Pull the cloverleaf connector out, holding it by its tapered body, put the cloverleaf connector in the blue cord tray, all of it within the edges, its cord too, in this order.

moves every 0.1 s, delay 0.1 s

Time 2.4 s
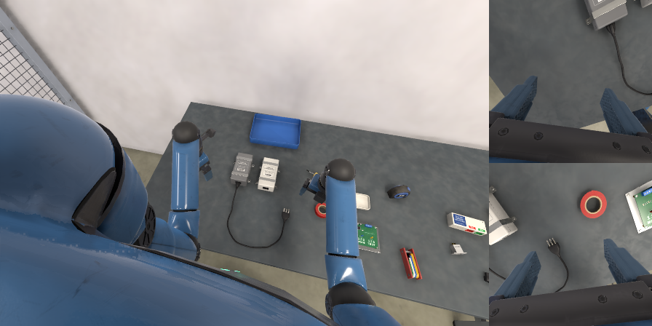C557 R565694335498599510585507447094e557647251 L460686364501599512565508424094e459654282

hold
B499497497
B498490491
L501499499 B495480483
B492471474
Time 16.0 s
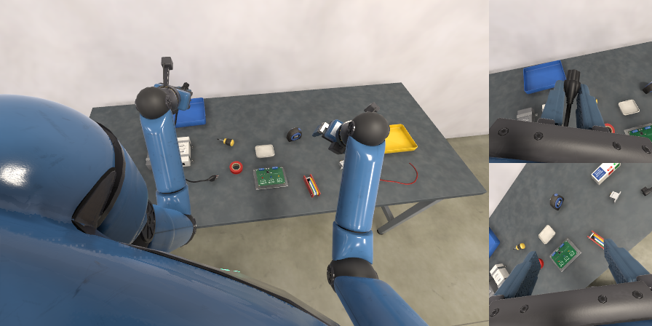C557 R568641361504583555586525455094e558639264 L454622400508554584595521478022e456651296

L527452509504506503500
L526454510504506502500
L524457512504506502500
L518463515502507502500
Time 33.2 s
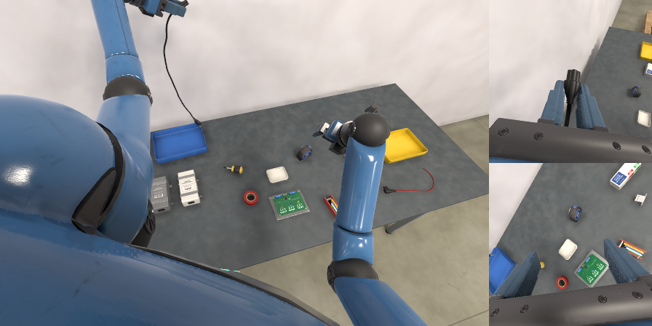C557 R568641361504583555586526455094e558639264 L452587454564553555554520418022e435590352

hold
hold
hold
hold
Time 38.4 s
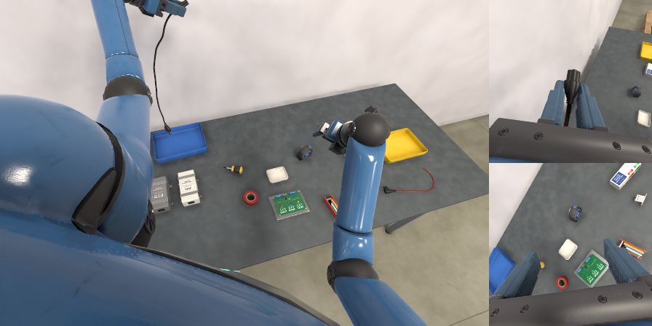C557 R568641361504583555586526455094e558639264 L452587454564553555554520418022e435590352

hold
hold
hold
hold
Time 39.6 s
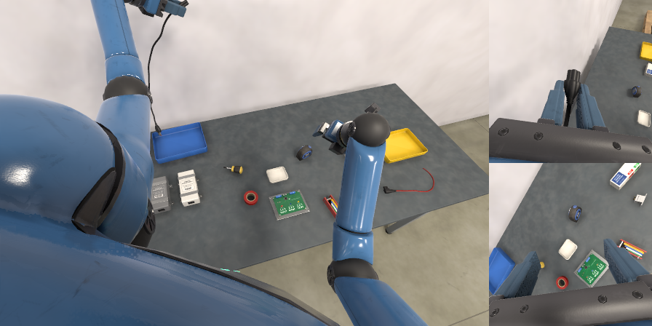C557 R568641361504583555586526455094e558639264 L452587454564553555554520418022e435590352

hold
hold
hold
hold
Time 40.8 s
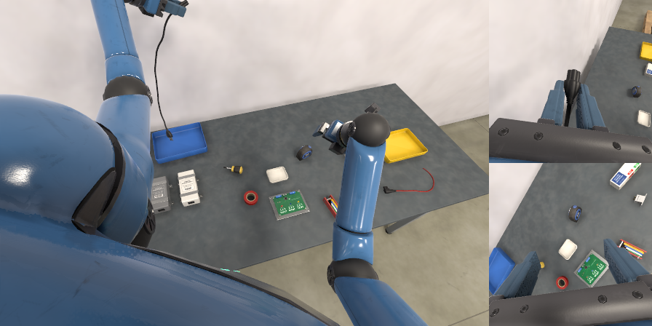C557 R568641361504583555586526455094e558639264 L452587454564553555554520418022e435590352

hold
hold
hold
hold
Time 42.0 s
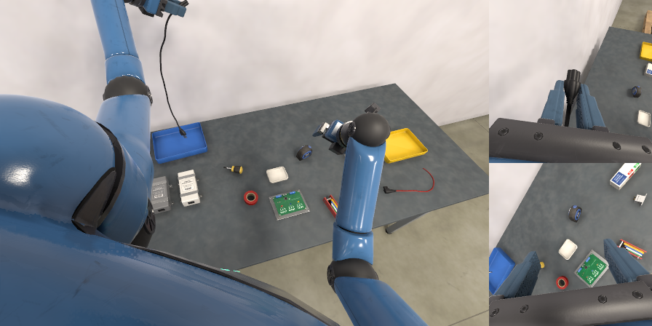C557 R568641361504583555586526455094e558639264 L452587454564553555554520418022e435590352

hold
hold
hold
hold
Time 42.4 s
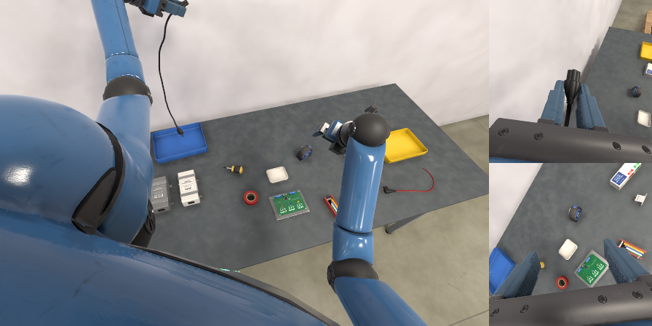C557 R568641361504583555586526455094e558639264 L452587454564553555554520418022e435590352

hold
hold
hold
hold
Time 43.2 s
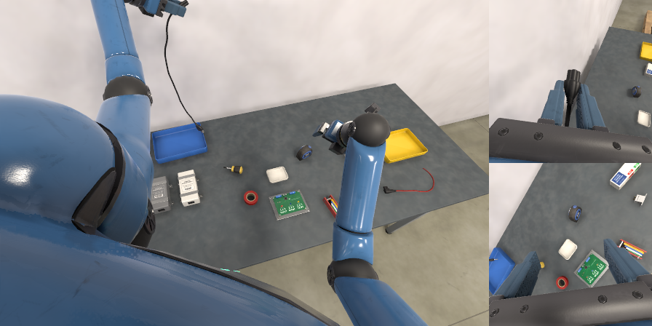C557 R568641361504583555586526455094e558639264 L452587454564553555554520418022e435590352

hold
hold
hold
hold
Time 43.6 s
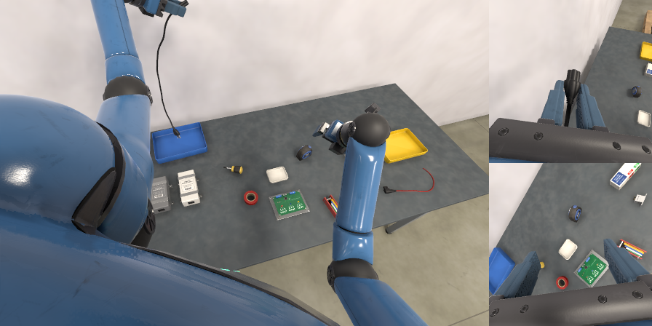C557 R568641361504583555586526455094e558639264 L452587454564553555554520418022e435590352

hold
hold
hold
hold
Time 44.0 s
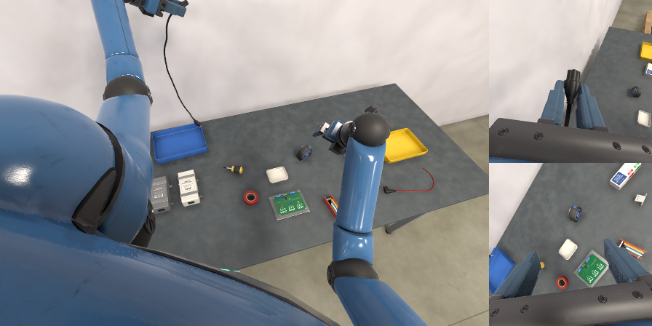C557 R568641361504583555586526455094e558639264 L452587454564553555554520418022e435590352

hold
hold
hold
hold
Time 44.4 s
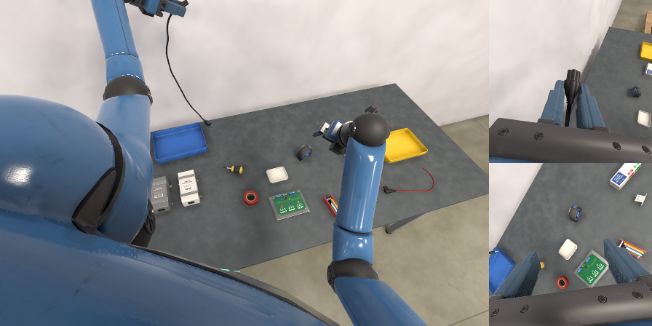C557 R568641361504583555586526455094e558639264 L452587454564553555554520418022e435590352

hold
L492500495
L484500491
L480500492
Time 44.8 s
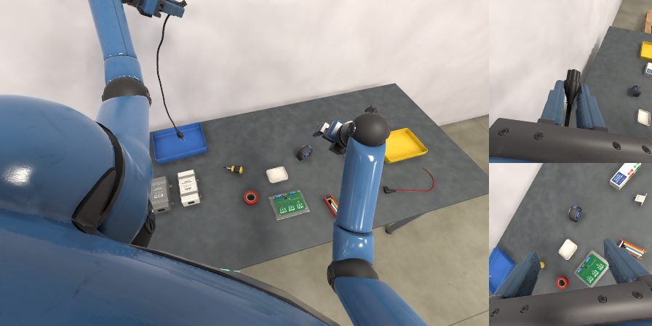C557 R568641361504583555586526455094e558639264 L449587453564553555554520418022e434591352

L481501496
L487502503
L494503509
L504503514
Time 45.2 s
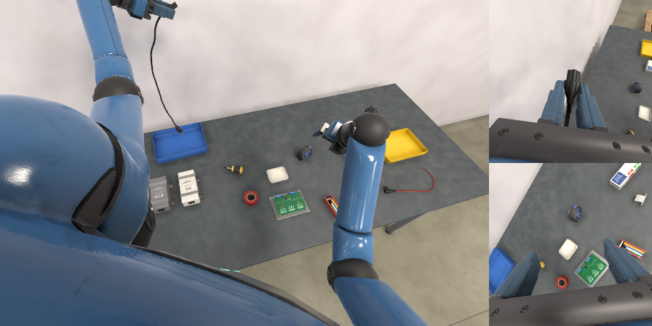C557 R569641361504583555586526455094e559639264 L443588453564553555554520418022e430589351

L512504517
L517505515
L518506509
L514507501
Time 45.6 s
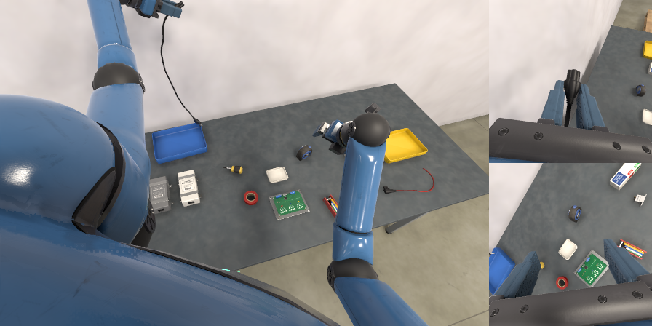C557 R568641361504583555586526455094e558639264 L448590459564553555554520418022e432583354

L508509494
L501513487
L494517481
L489521480
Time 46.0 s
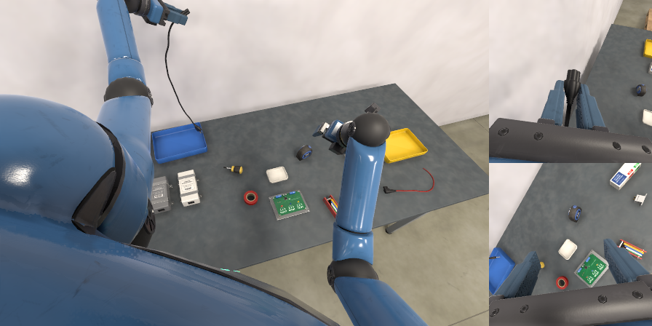C557 R568641361504583555586526455094e558639264 L451595456564553556554520418022e435591352

L487525483
L492529490
L500531496
L504531499
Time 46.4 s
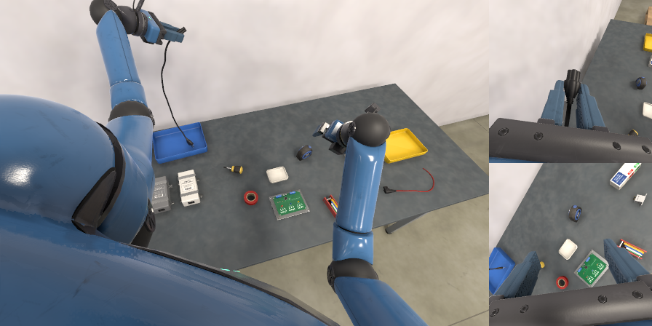C557 R569641361504583555586526455094e559639264 L447607450564553556554520418022e433603347

L504527500
L503519500
L502513499
L500506499
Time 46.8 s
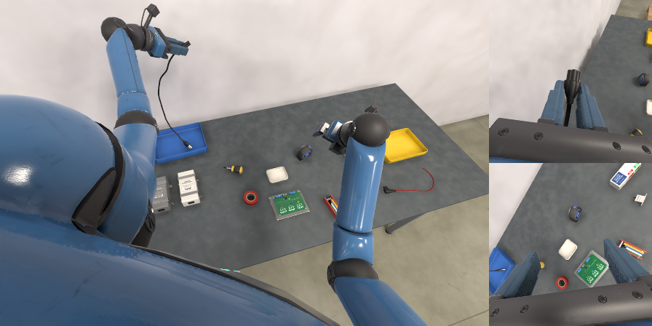C557 R568641361504583555586526455094e558639264 L448618450564553555554520418022e434608344

L500501499
hold
hold
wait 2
L499499500
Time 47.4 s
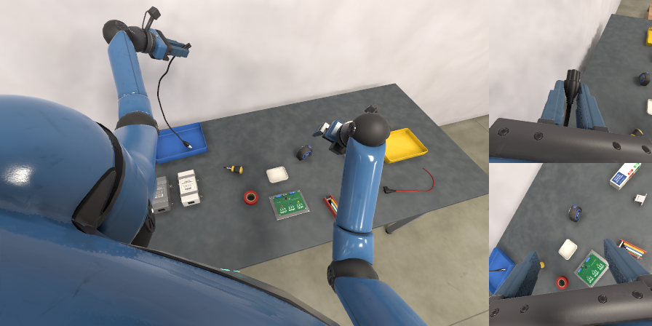C557 R568641361504583555586526455094e558639264 L448619450564553555554520418022e435609344

hold
hold
hold
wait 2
R500500500
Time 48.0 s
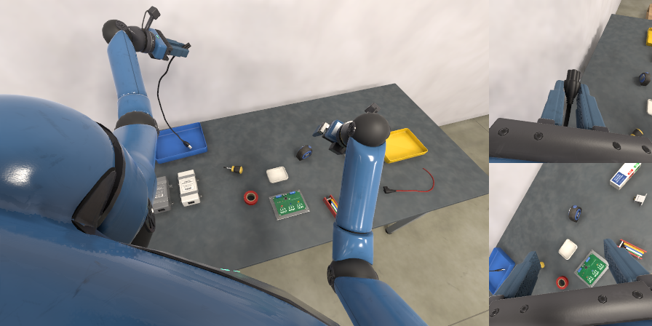C557 R568641361504583555586526455094e558639264 L448619450564553555554520418022e435609344

R500503500e500503500 L500503499e500503500
R500507499e500508500 L500507499e500508500
R500512499e500513500 L500512500e500513500
R500517500e500517500 L500516500e500517500
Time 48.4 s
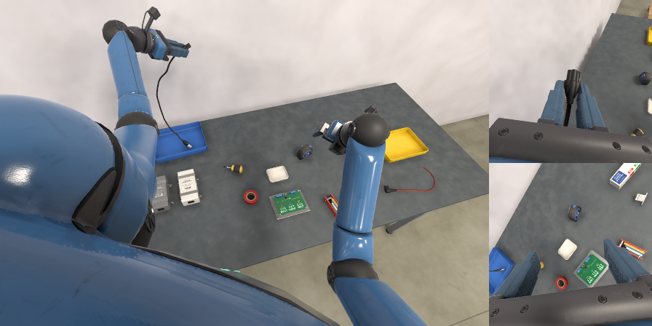C557 R568641361504583555586526455094e558639264 L448619450564553555554520418022e435608344

R500521500e500520499 L500521500e500520500
R500524500e500522498 L500525500e500521499
R500523500e500521499 L500523500e500521500
R500522499e500521499 L500521499e500521500
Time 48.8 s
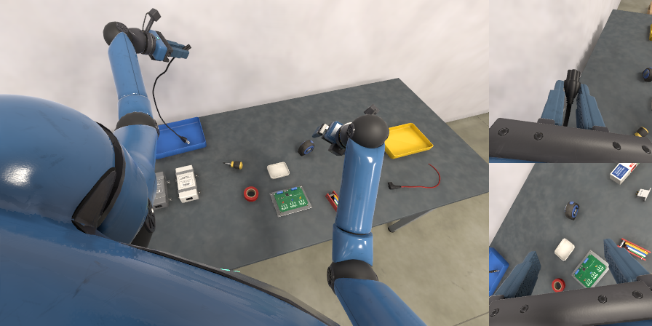C557 R568643361504583555586526455094e558639264 L448620450564553555554520418022e435608344

R500520499e500520500 L500520499e500520500
R500520500e500520500 L500520499e500520500
R500518500e500520501 L500518500e500519500
R500519500e500520500 L500519500e500520500
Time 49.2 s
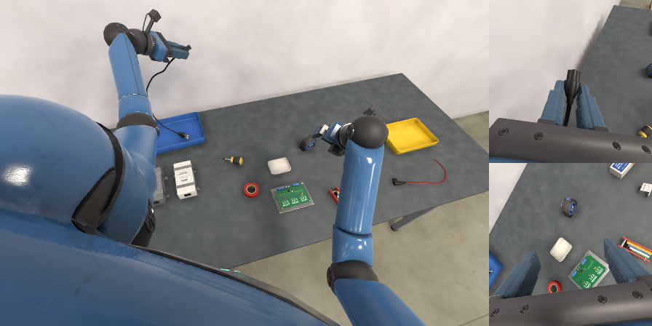C557 R568643361504583555586526455094e558639263 L448620450564553555554520418022e435608344

R500519500e500520500 L500519500e500520500
R500520499e500520500 L500520499e500520500
R500519499e500520500 L500518499e500519500
R500520499e500520500 L500519499e500520500
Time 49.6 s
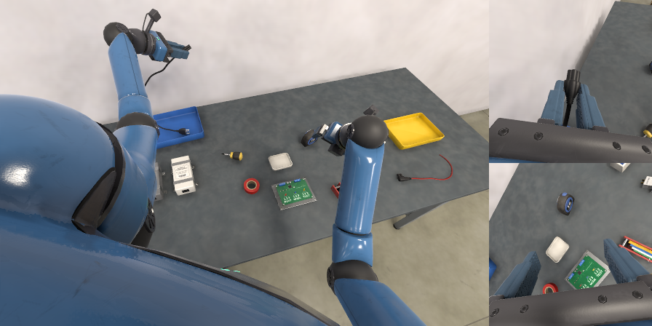C557 R568643361504583555586526455094e558639263 L448620450564553555554520418022e435608344

R500519500e500520501 L500519500e500520500
R500519500e500520501 L500520500e500520500
R500520500e500520500 L500520500e500520500
R500520500e500520500 L500520500e500520500
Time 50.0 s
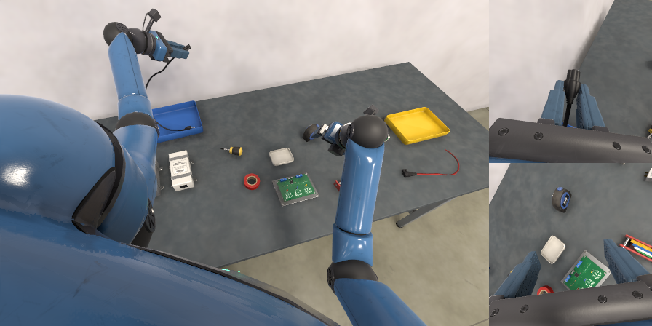C557 R568643361504583555586526455094e558639263 L448620450564553555554520418022e435608344

R500519499e500520500 L500519499e500520500
R500519499e500520500 L500519499e500520500
R500520500e500520500 L500520500e500520500
R500519500e500520501 L500519500e500520500
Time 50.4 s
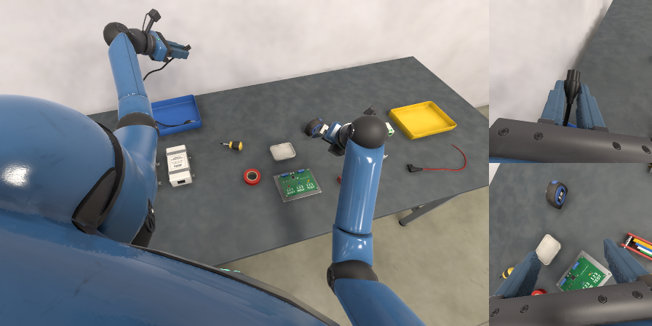C557 R568643361504583555586526455094e558639263 L448620450564553555554520418022e435608344

R500520500e500520500 L500519500e500520500
R500520500e500520500 L500519500e500520500
R500517499e500519501 L500517499e500520500
R500511499e501517503 L500512499e500517501
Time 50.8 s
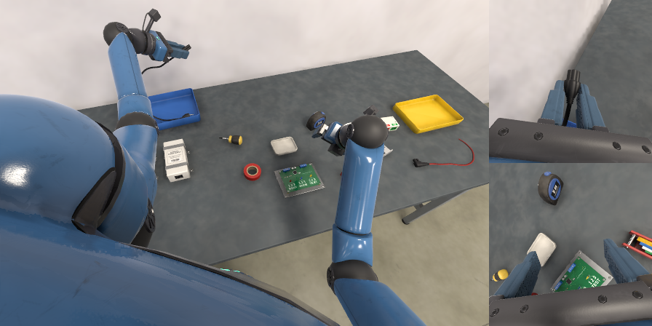C557 R568643361504583555586526455094e558639263 L448620450564553555554520418022e435608344

R500506500e500510502 L500507500e500510501
R500502500
hold
hold
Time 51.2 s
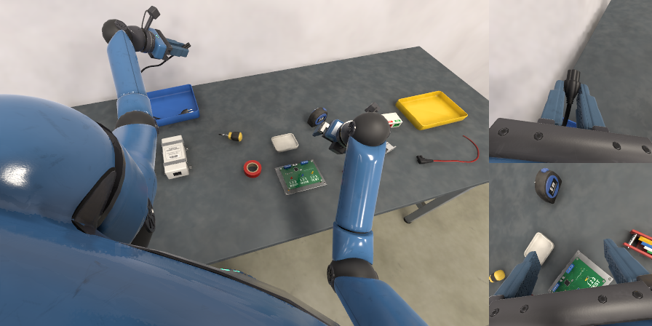C557 R568641361504583555586526455094e558639264 L448619450564553555554520418022e435609344

L500500499
hold
hold
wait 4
L501501500
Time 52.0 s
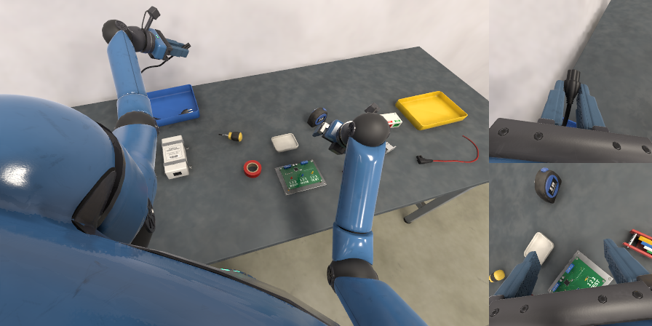C557 R568641361504583555586526455094e558639264 L448619450564553555554520418022e435609344

L502506499501499501500
L503512498502499502500
L506522498504498504500
L508530498505497506500
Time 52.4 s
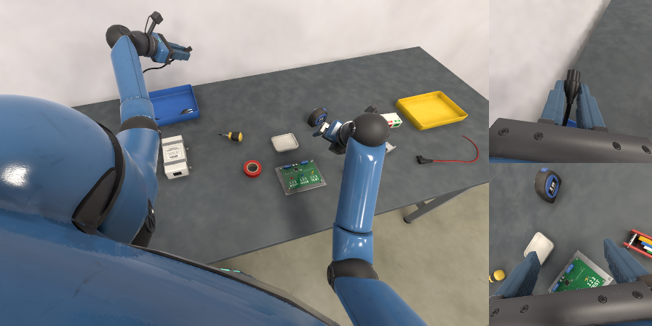C557 R568641361504583555586526455094e558639264 L449622450562553557554524419022e436611343

L508536498505497506500
L507537498504498505500
L506537499503499503500
L504536500501499502500
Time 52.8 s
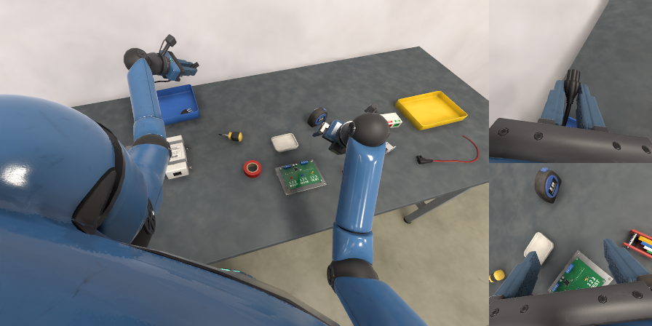C557 R568641361504583555586526455094e558639264 L452639449556554563555533423022e440622337

L501533499499499503500
L499530498497500504500
L495525496494500505500
L491520494492500507500
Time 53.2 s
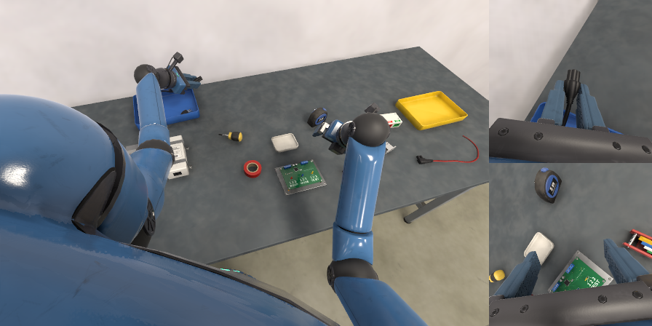C557 R568641361504583555586526455094e558639264 L453653448553558562553534422022e442624335

L488516492490500508500
L487514491490500509500
L489510493492500508500
L492506495494500505500
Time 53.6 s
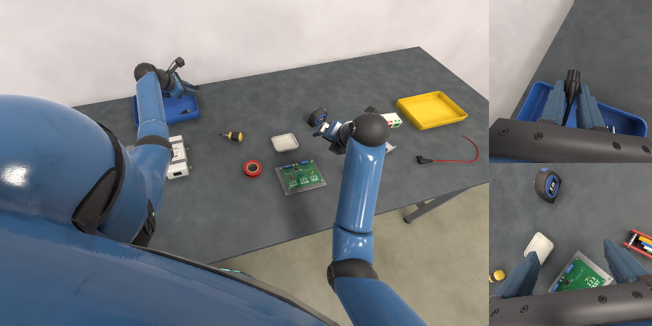C557 R568641361504583555586526455094e558639264 L447660445545572553549529418022e442622337

hold
L499500499499500501500
hold
hold
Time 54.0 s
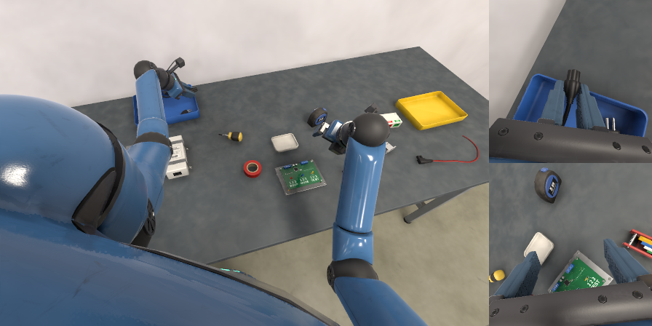C557 R568641361504583555586526455094e558639264 L446661444542576550548528417022e441620338

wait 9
L498500498499499502500
L497499495497498505500
L496499492495498508500
L494499489493498511500
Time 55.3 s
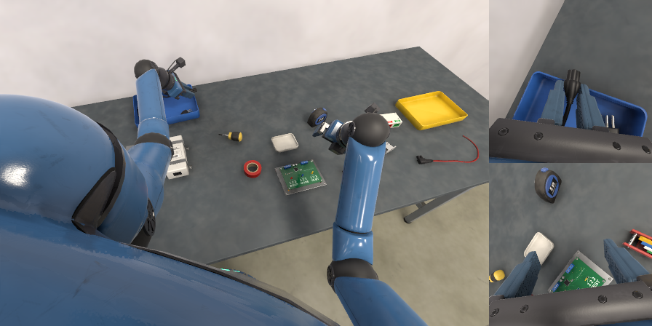C557 R568641361504583555586526455094e558639264 L445661443539578549548528417022e442621337

L493498487492497513500
L493498488492497512500
L495502493494498508500
R500500500 L497505497496498503500
